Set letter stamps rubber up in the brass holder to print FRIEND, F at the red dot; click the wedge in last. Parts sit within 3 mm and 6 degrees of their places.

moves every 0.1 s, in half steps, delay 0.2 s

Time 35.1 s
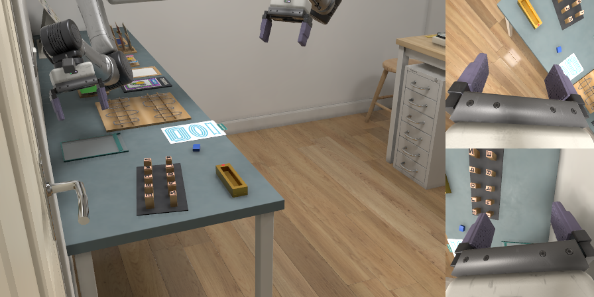C525 R418604542524591467412506453094e419603627 L539574586475586456413500549094e578567677

hold
R500502506
R503506514
R508514538500496503500
R513522565502494504500e498524561
R517532584502492504500e477536577
R517536593500492506500e462538588
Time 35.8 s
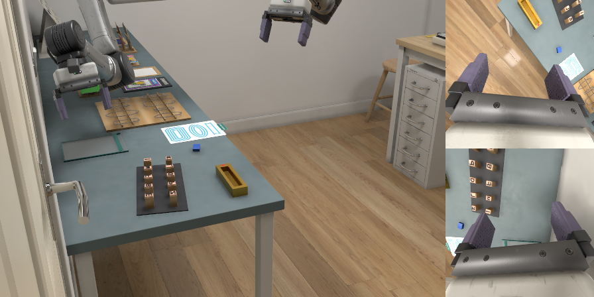C525 R420606548524592467413505451094e419604631 L539574586475586456413500549094e578567677

R517536596502492507500e466532592
R520534596503492506500e473522593
R521534594503492503500e468516593
R519534594502490504500e463512595
R517536596503490506500e465506596
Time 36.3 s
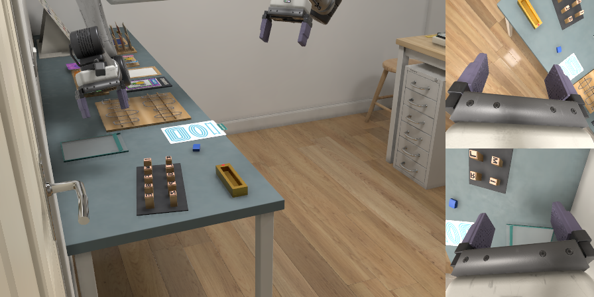C525 R425615574521593470417501445094e412613655 L539574586475586456413500549094e578567676

R520536596503492506500e466500594
R520534593502492504500e463494592
R517532587502492504500e469490586
R512524566503494503500e482488566
R510514539501496501500
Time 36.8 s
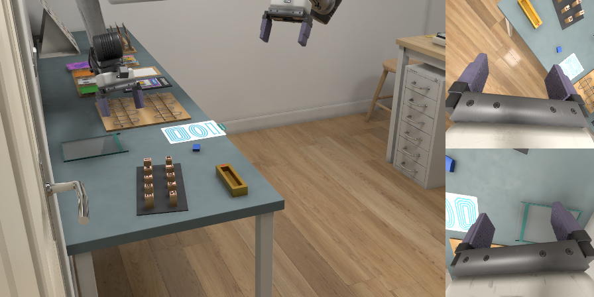C525 R430625600518595473422498438094e402614682 L539574586475586456413500549094e578567676

R505506515
R502502504
hold
hold
hold
Re480504489
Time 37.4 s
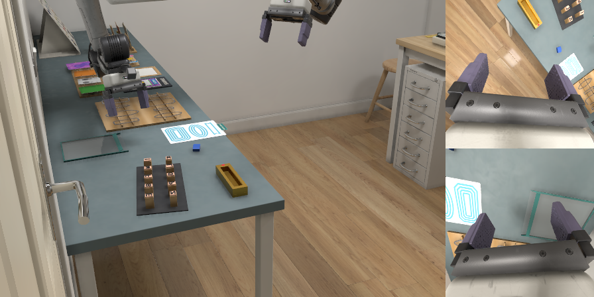C525 R432628607518595474423497436094e400612692 L539574586475586456413500549094e578567676

Re468506484
hold
hold
hold
B502500498
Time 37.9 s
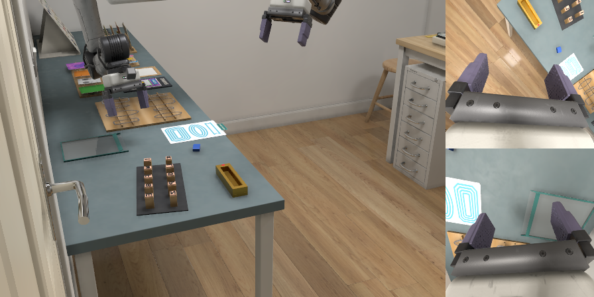C525 R432628607518595474423497436094e396613690 L538574586475586456413500549094e578567677

B508500489
B517500475
B527500460
B536501447
B543503438
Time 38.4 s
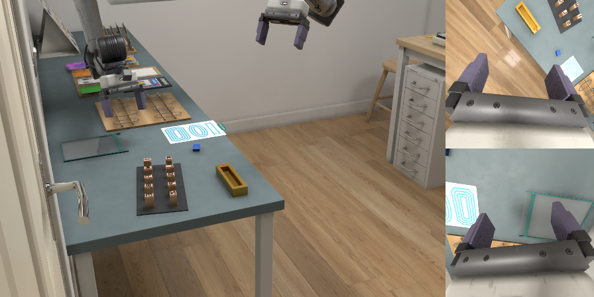C525 R429628604517595474420498440094e397613689 L534574577473586457415500553094e578567668

R501500499 B547506432
B549508429
B548510430
B545513434
B539513441
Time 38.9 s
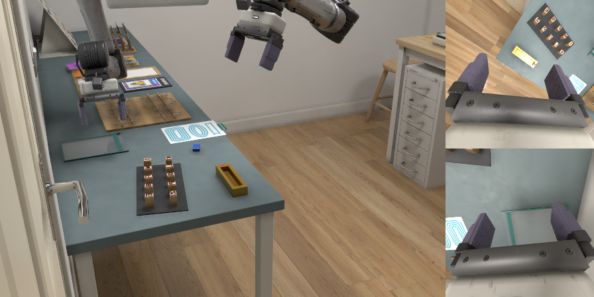C525 R417628586510595470408498462094e405613678 L512574534463586465431500573094e577567615

B531512451
B522510463
B514507477
hold
hold
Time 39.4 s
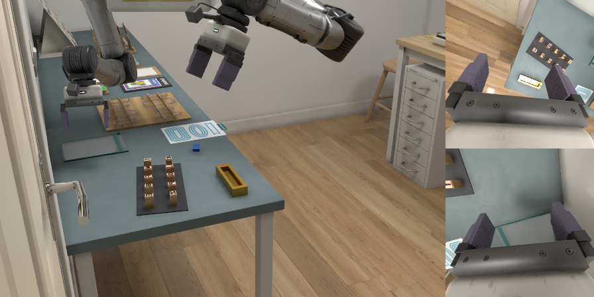C525 R408627576504595469402497480094e415613667 L492574507457586473446500584094e570567570

hold
hold
hold
hold
hold
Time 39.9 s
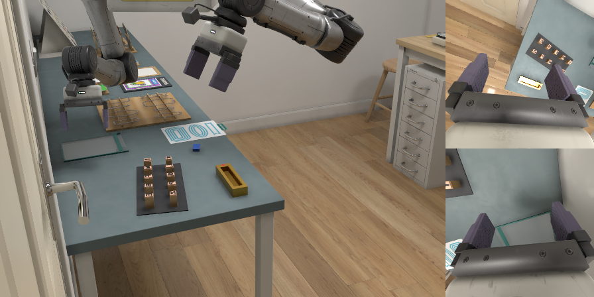C525 R408628576504595469402497481094e416613667 L491574507457586473447500585094e569567567

hold
R500494500 L500494500
R500482500e500482500 L500480500e500482500
R500466500e500464500 L500464500e500464500
R501454499e501456499 L500452500e499454499
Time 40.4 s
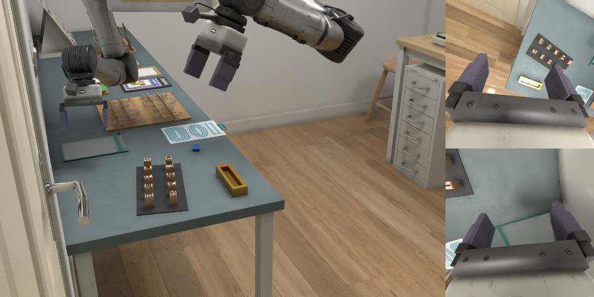C525 R408627576504595469402497481094e416613666 L491573507457586473447500585094e569566567

R500450500e501458496 L500452500e500456497
R500454500e500460497 L500454500e500456497
R500460500e500460500 L500460500e500460500
R500464500e499458501 L500466500e500462503
R500478500e497462506 L500478500e500470506
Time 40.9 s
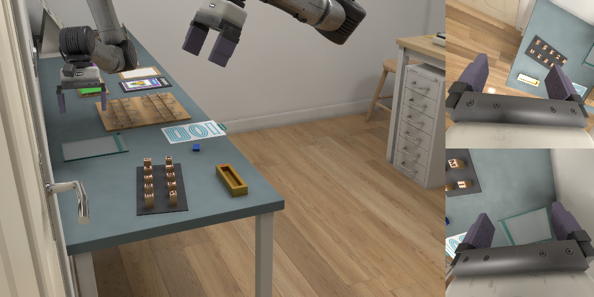C525 R408614576504595469402497481094e416602666 L491560507457586473447500585094e569555567

hold
hold
hold
hold
hold
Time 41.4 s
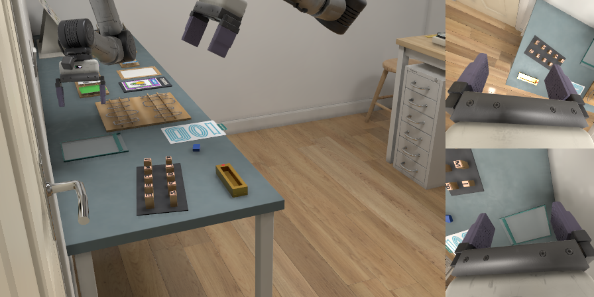C525 R408610576504595469402497481094e416595667 L491557507457586473447500585094e569549567

hold
L494500500500502503500
L483502503500506506500
L473504508502508510500e497500497
L462504511502512516500e497500497
L452502513502516521500e491504497
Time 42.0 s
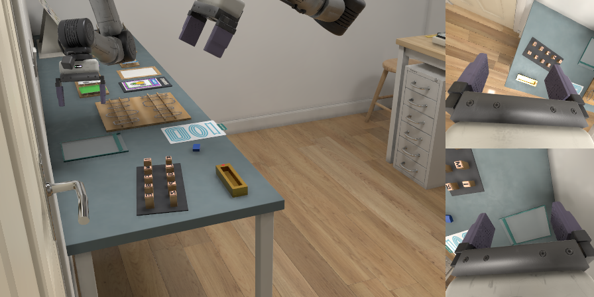C525 R408610576504595469402497481094e416595667 L490557507455585474448499586094e568550567

L441500519504518525500e489508498
L431500523505520530500e487510496
L427496525505520535500e486510495
L423490526504518539500e486510495
L422484528506514544500e484512496
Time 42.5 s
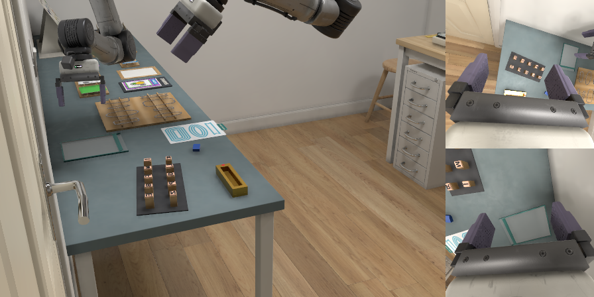C525 R408610576504595469402497481094e416595667 L473557512432572487466485593094e566551566

L420480527509512546500e481514496
L423478524510508551500e479514496
L427474516512502552500e479516496
L434474509513496551500e476516497
L441476499516488548500e476516497
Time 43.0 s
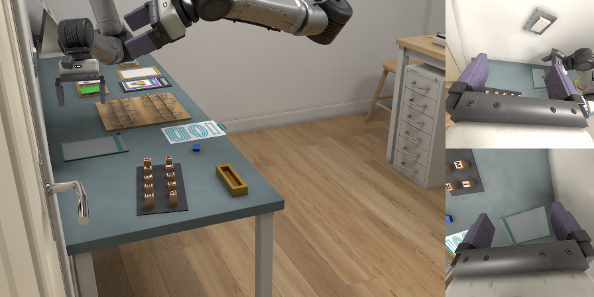C525 R408610576504595469402497481094e416595667 L452552519407536500487467594094e561554565

L446482488520480546500e474516498
L454494476522474540500e473516497
L461508469524468533500e473516497
L470524461528462526500e474516498
L476544458530458517500
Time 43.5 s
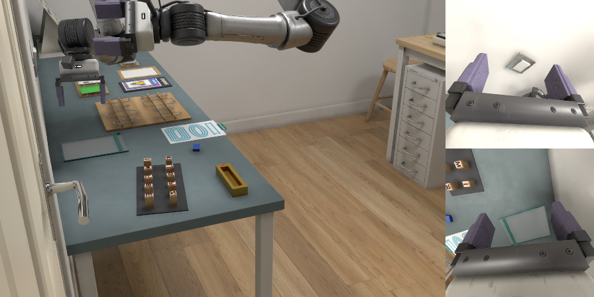C525 R408610576504595469402497481094e416595667 L437548516401496485490447584094e554559564

L482566458533454506500e472516498
L488582464535454497500e473512497
L495600470538456486500e472510498
L502616483537458478500e473512499
L507624498539462470500e473512499
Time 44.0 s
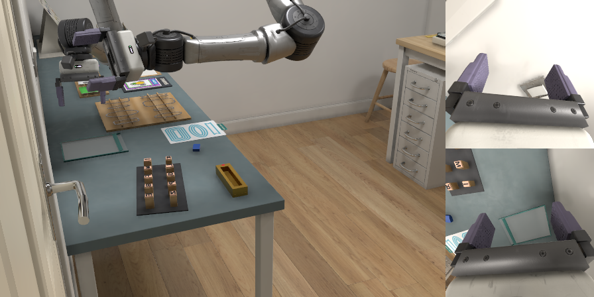C525 R408610576503595469402497481094e416595667 L431562507414497449468425559094e546563563

L515628514540466463500e474510498
L519626526537472458500e474508498
L527624539538478454500e476510499
L530614550538482454500
L534602557535486454500
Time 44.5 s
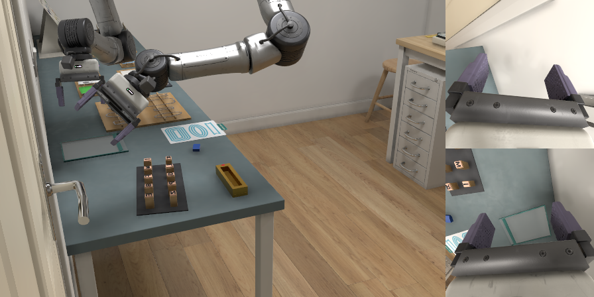C525 R408610576504595469402497481094e416595667 L435600509445546431429431510094e539567563

L536590561532492454500
L537576562530496457500
L536564561528498461500
L534552557526498464500
L531542551524500468500
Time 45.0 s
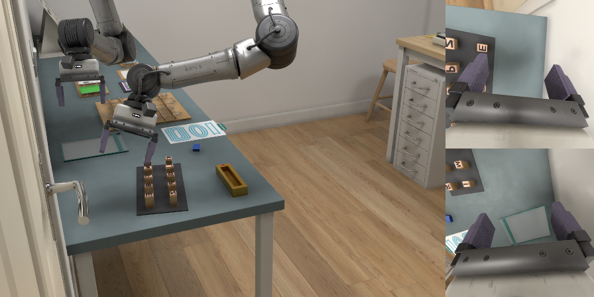C525 R408610576504595469402497481094e416595666 L445625525479582447406468487094e533568563

L527532544520502472500
L521522536515502478500
L516514526512502484500
L512510517508502488500
L506504508
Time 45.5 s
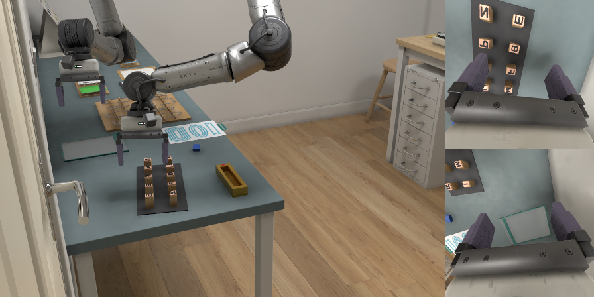C525 R408610576504595469402497481094e416595666 L452635537502593464401496484094e529570564

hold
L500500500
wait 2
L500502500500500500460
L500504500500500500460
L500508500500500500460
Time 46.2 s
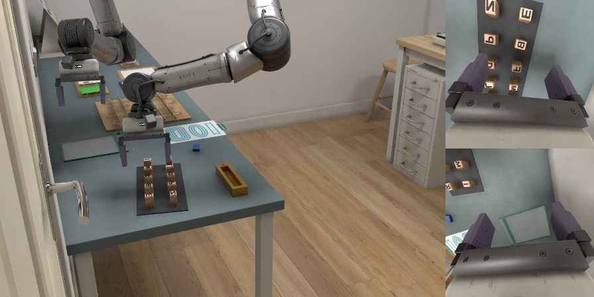C525 R408610576504595469402497481094e416595667 L453636539505594466401500485094e529570564

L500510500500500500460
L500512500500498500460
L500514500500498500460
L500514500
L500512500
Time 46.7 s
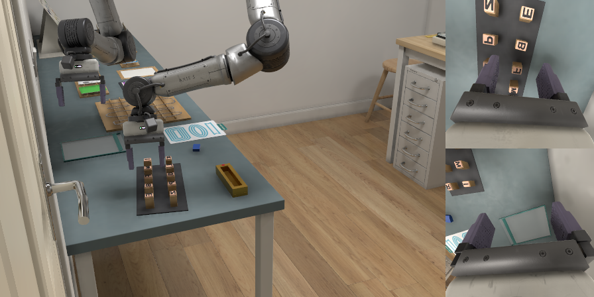C525 R408610576504595469402497481094e416595667 L453638539506594466401500484063e528571565

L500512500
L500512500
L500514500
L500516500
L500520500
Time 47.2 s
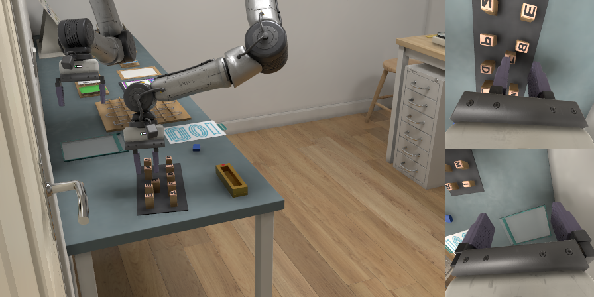C525 R408610576504595469402497481094e416595666 L453642539506594466401500484032e527572566

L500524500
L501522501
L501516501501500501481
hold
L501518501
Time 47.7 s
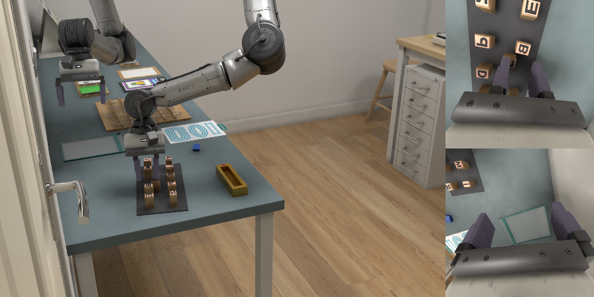C525 R408610576504595469402497481094e416595667 L453646539506594466401500484032e526573567

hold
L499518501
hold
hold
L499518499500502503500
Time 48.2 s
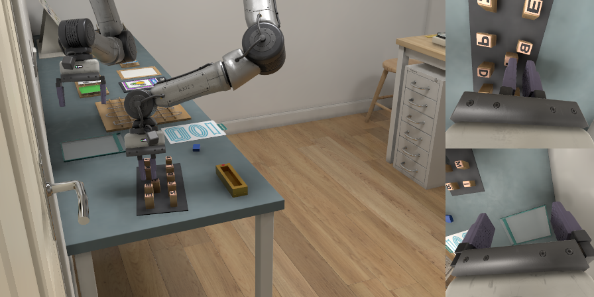C525 R408610576504595469402497481094e416595667 L454646539507594466401501484014e526573567

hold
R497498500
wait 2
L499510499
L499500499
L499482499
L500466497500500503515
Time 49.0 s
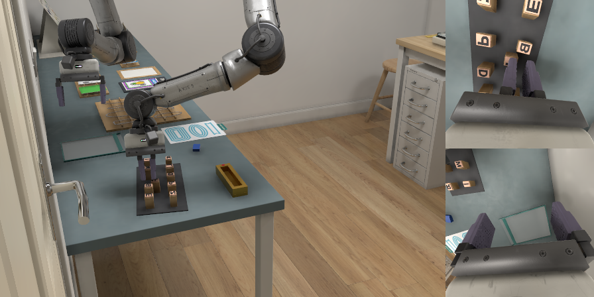C525 R408610576504595469402497481094e416595666 L453646539507594466401501484013e526573567

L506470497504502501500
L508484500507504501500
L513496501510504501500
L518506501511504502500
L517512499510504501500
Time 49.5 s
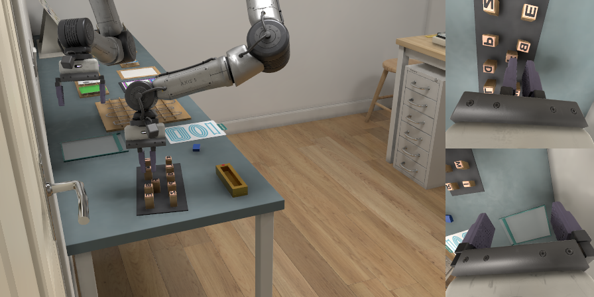C525 R408610576504595469402497481094e416595666 L454641539505595468401500485013e529571565

L511516502507504501500
L504512501
L501508501
hold
hold
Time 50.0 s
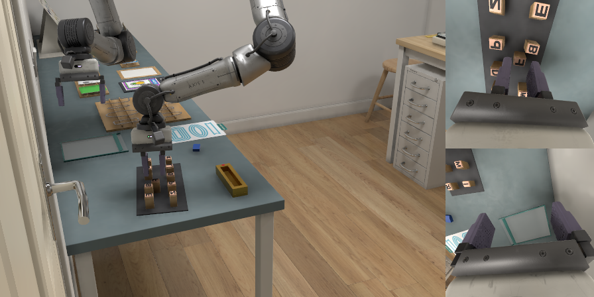C525 R408610576504595469402497481094e416595666 L458643539502597476401500489028e532571565

hold
L500504500
L500510500
L501518501
L500524500500502500500
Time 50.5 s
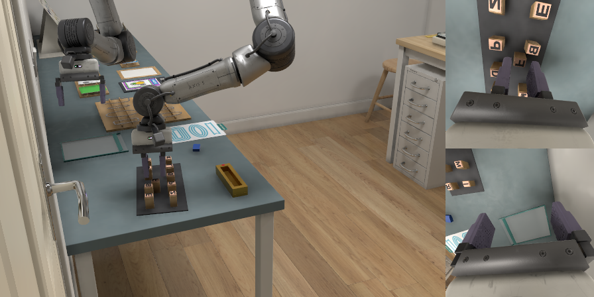C525 R408610576504595469402497481094e416595666 L458644539503597476401500489028e532571565

L500520500
L500512500500500500485
L500506500
L500504500
hold
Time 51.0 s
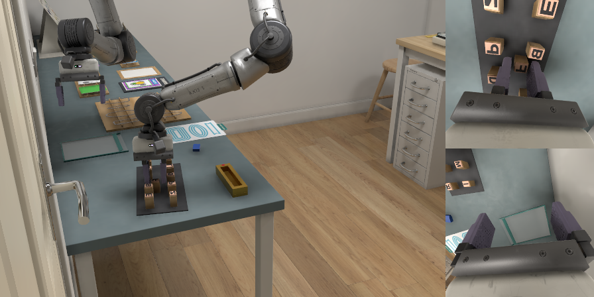C525 R408610576504595469402497481094e416595666 L458648539503597476401500489028e530572567

hold
hold
hold
hold
L500490500
L500476500
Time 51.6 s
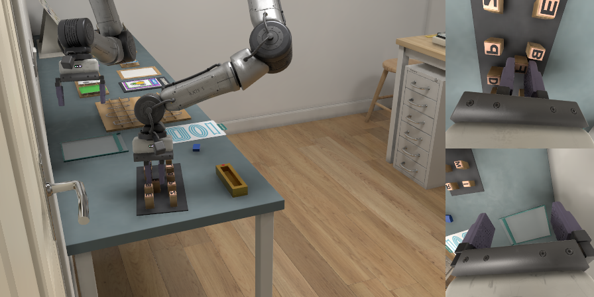C525 R408610576504595469402497481094e416595666 L458649539502597476401500489019e530572567

L500456500
L503442500500500503500
L517450508497498509500
L536470517496496516500
L559488531494494521500
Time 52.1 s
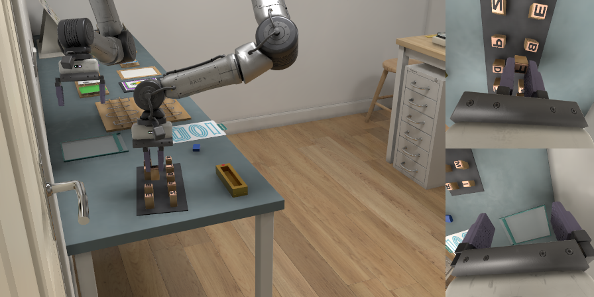C525 R408610576504595469402497481094e416595666 L458638540501597475401498489019e534570565

L576496539492492523500
L585500544495490517500
L589502545500488508500
L589506545504486496500
L591512544508484486500
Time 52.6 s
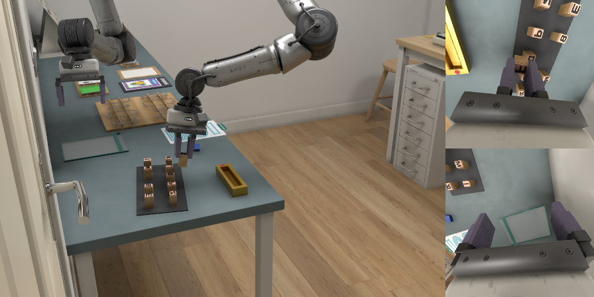C525 R408610576504595469402498481094e416595666 L477636549487594470403481482019e558567574

L582520541509484478500
L569524535509486476500
L542518520508492483500
L519510506505496491500
L507504501
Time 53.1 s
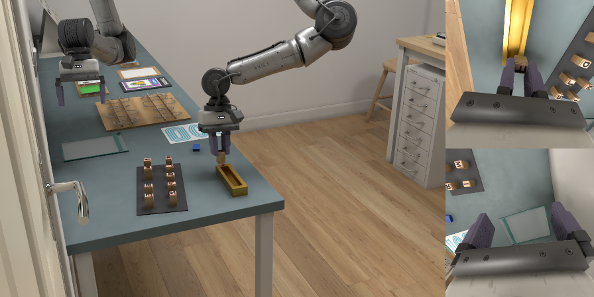C525 R408610576504595469402497481094e416595666 L499640560505597476405497469019e571564582

L501502501
hold
hold
L499504499499502499500
L499512499
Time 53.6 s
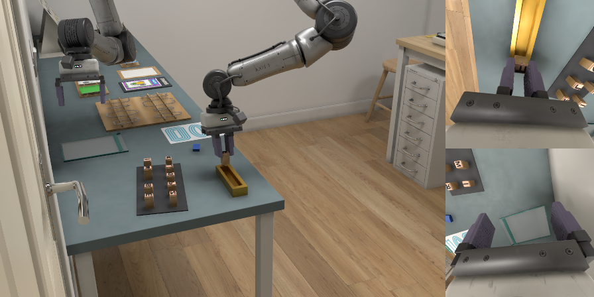C525 R408610576504595469402497481094e416595666 L500641560507597478405500467019e571564583

L497522500
L499528501
L499524501
L499518504
L499510501
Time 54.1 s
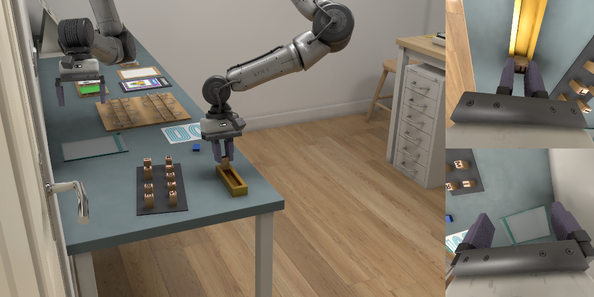C525 R408610576504595469402497481094e416595666 L500645560508597477405500468019e569565583

L499504501500500500513
hold
hold
hold
hold
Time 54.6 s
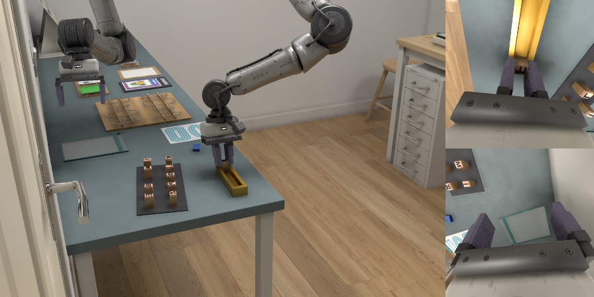C525 R408610576504595469402497481094e416595666 L500647560508597477405500468019e568567583

hold
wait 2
L500494500
L500486500
L501470499
L499458499499498501500
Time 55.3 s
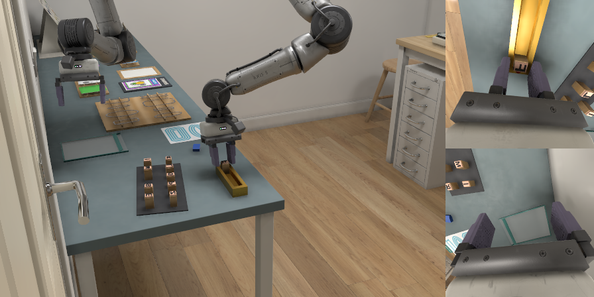C525 R408610576504595469402497481094e416595666 L500647561508597477405500468032e569566583

L486464500496488510500
L468478505492472520500
L442490509491450533500
L421496511493432546500
L410500514503422549500
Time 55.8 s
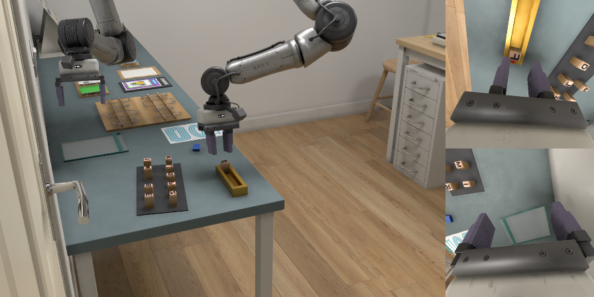C525 R408610576504595469402497481094e416595666 L496639561503597474409492459032e571565584

L409502518517418549500
L409506518530416547500
L410510520538420541500
L423514518543432530500
L437514515542446520500
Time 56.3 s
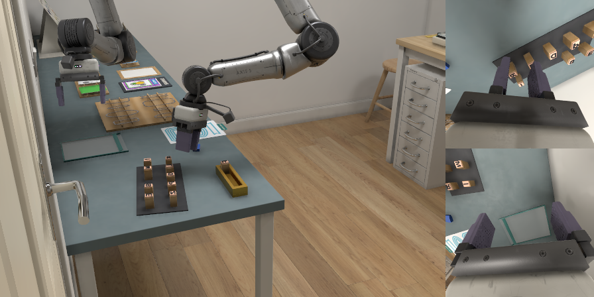C525 R408610576504595469402497481094e416595666 L475638565482595476462470412032e560580596

L462510508527466512500
L485506505511486505500
L499504501
hold
hold
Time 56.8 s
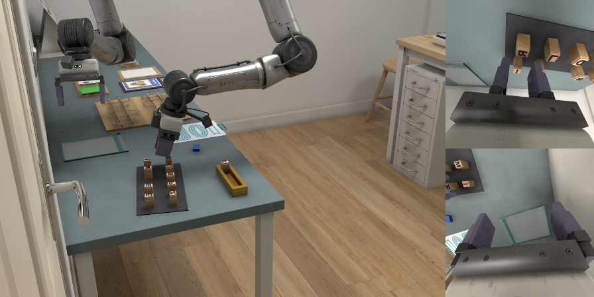C525 R408610576503595469402497481094e416595666 L459642569470595495515499401032e548588601

hold
L500504500500502500500
L500510500
L500520500500502500500
L500526500
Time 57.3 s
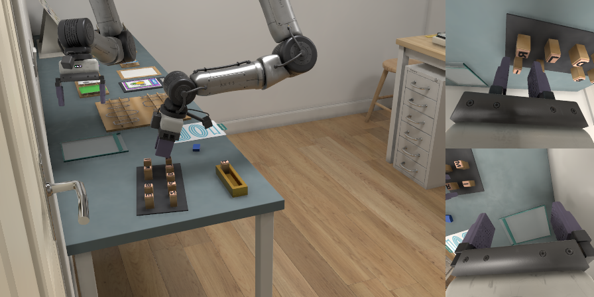C525 R408610576504595469402497481094e416595666 L459642569469595495515500401032e548588601

L500522500
L500514500500500500481
L500508500
hold
hold
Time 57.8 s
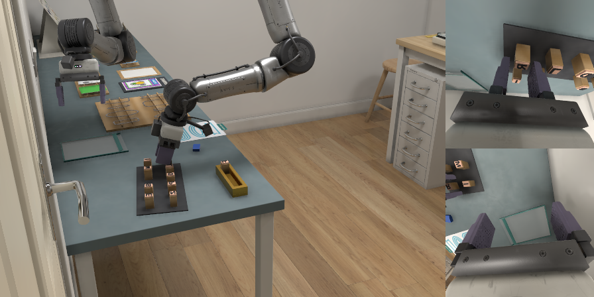C525 R408610576504595469402497481094e416595666 L459648569469595496514500401032e547589602

hold
hold
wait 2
L500490500
L500474500
L501450499
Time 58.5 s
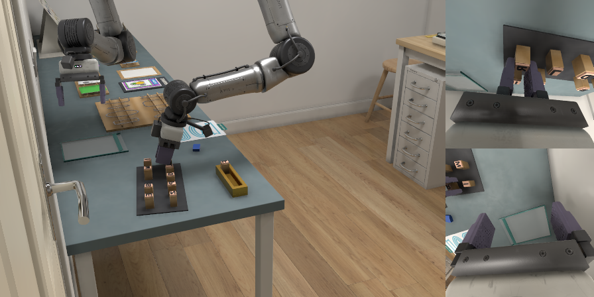C525 R408610576504595469402497481094e416595666 L459648569469595496514500401019e547589602

L506434497500494500500
L524446489499472499500
L546470480497446494500
L567488472496422496500
L582496465494406500500
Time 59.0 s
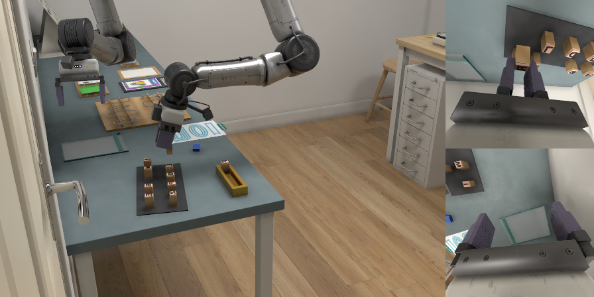C525 R408610576504595469402497481094e416595666 L461635567470595492523499403019e550587602

L589500463496400502500
L591502465499398504500
L589504466500398506500
L588508468502400504500
L583514471501408501500e477512536
